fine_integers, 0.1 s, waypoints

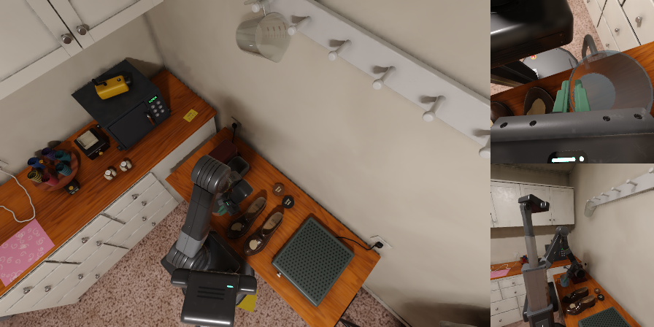R 123 -243 154, 19 55 -81, 96 -26 5, 7. Camera -160 -112 1450, 27 -30 -92, -73 -69 1
12272,-24338,15440,-21345,-16661,-7347,738

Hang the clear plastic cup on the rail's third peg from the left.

12301,-24338,16709,-21330,-16632,-7462,0
